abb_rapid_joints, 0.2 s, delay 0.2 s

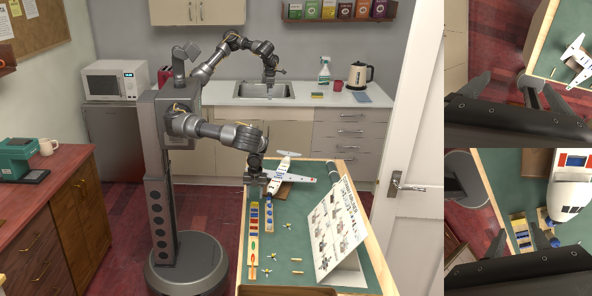R joints 97 37 -125 120 -61 -9 -97, 428 -269 81, 0 0 -100, 100 -7 0, 50. L joints 138 36 -133 96 -75 36 141, 525 354 384, 0 0 -100, 0 -100 0, 110. Torso joints 816. Base. Camera 377 -1685 1080, -6 88 -46, 100 6 -2
T_ROB_R: MoveAbsJ [97.2,36.8,-124.6,119.8,-60.7,-9.4,-97.2], vmax, fine, tool0;
T_ROB_R: g_MoveTo 50.2;
T_ROB_L: MoveAbsJ [138.0,35.5,-133.2,96.4,-75.0,35.8,140.9], vmax, fine, tool0;
T_ROB_L: g_MoveTo 110.0;
Set_torso [816.1];
Set_base [0.0,0.0,0.0];

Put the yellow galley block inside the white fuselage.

T_ROB_R: MoveAbsJ [97.0,36.7,-124.8,119.6,-60.5,-9.5,-97.5], vmax, fine, tool0;
T_ROB_L: MoveAbsJ [138.0,35.5,-133.3,96.2,-75.0,35.9,140.8], vmax, fine, tool0;
Set_base [-0.1,0.0,0.0];
